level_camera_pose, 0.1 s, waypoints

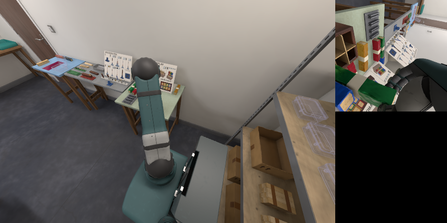R -126 629 764, 44 53 72, -86 4 50, 26, tips 15 27 124, 23 67 125, 6 68 124. Base. Head -64 50. Camera 855, 0 77 64, 100 0 0
R469657441544553572414504550026t500500500i500500500m500500500 B500500500 E500500

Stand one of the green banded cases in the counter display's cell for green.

R469658441544553572413504550011t501515496i499493498m500493498 B499500499 E502500
